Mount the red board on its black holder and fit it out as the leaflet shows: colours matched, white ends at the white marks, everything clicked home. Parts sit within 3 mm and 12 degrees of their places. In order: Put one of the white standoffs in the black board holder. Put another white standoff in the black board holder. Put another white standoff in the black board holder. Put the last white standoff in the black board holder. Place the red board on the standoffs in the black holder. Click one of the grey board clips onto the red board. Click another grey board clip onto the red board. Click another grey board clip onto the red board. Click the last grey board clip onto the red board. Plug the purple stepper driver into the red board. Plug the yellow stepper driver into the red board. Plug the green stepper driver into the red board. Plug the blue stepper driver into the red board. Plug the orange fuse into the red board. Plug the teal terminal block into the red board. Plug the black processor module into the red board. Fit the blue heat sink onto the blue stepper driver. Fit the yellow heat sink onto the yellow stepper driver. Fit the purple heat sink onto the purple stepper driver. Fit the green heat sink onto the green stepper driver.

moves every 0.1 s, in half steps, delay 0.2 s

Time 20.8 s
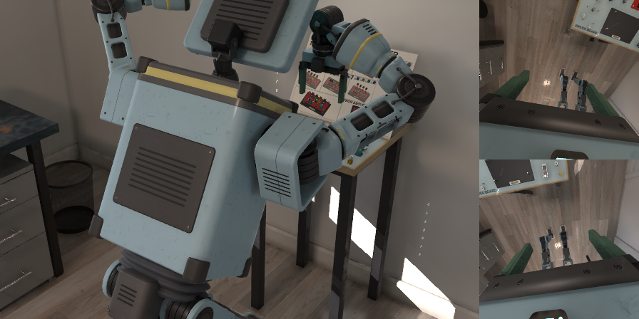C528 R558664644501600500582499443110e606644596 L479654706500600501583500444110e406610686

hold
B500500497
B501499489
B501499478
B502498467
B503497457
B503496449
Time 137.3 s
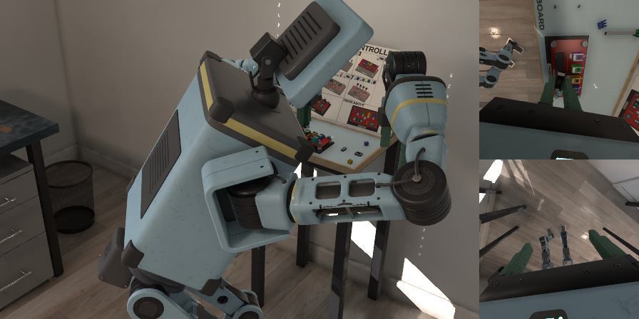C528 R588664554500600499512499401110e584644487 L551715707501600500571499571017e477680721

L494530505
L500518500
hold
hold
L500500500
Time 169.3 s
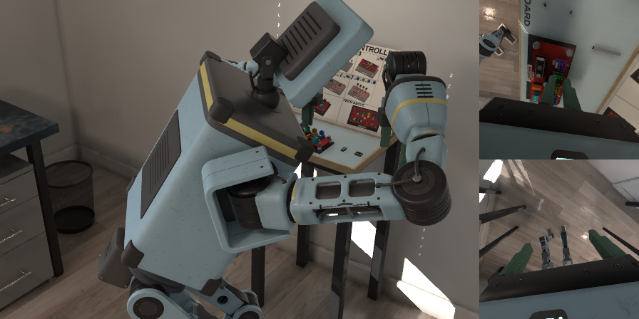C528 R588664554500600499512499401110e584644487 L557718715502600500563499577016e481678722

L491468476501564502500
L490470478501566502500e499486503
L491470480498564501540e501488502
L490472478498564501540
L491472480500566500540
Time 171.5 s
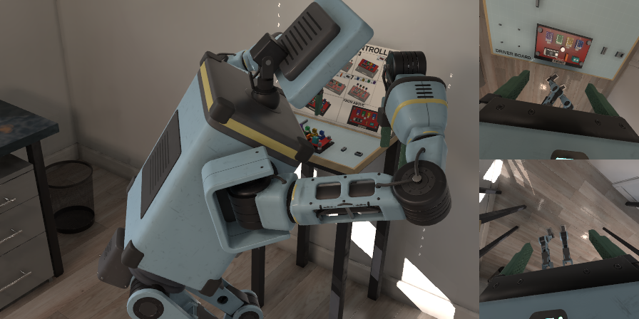C528 R588664554500600499512499401110e584645487 L550697699501600500579499439110e483674723

done
